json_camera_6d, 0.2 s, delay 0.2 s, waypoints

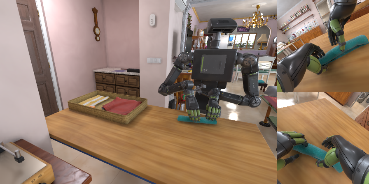R 396 164 930, 29 88 37, -15 42 -89, 64, tips 15 7 124, 21 86 126, 4 86 125, -12 87 122, -27 89 109. L 479 177 946, -34 94 -5, 24 13 96, 37, tips 15 -21 124, 21 -73 125, 4 -73 125, -12 -74 122, -28 -75 109. Base. Camera 1295, -1 -95 -31
{"right": {"position": [0.396, 0.164, 0.930], "rotation": [0.946, -0.200, -0.254, -0.151, 0.422, -0.894], "gripper": 0.064, "thumb": [0.015, 0.007, 0.124], "index": [0.021, 0.086, 0.126], "middle": [0.004, 0.086, 0.125], "ring": [-0.012, 0.087, 0.122], "little": [-0.027, 0.089, 0.109]}, "left": {"position": [0.479, 0.177, 0.946], "rotation": [-0.912, -0.312, 0.266, 0.235, 0.134, 0.963], "gripper": 0.037, "thumb": [0.015, -0.021, 0.124], "index": [0.021, -0.073, 0.125], "middle": [0.004, -0.073, 0.125], "ring": [-0.012, -0.074, 0.122], "little": [-0.028, -0.075, 0.109]}, "base": [0.000, 0.000, 0.000]}

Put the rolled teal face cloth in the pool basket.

{"right": {"position": [0.400, 0.168, 0.929], "rotation": [0.946, -0.200, -0.253, -0.151, 0.420, -0.895], "gripper": 0.064, "thumb": [0.015, 0.007, 0.124], "index": [0.021, 0.086, 0.126], "middle": [0.004, 0.086, 0.125], "ring": [-0.012, 0.087, 0.122], "little": [-0.027, 0.089, 0.109]}, "left": {"position": [0.479, 0.176, 0.946], "rotation": [-0.912, -0.311, 0.267, 0.235, 0.136, 0.962], "gripper": 0.037, "thumb": [0.015, -0.021, 0.124], "index": [0.021, -0.073, 0.125], "middle": [0.004, -0.073, 0.125], "ring": [-0.012, -0.073, 0.122], "little": [-0.028, -0.075, 0.109]}, "base": [0.000, 0.000, 0.000]}
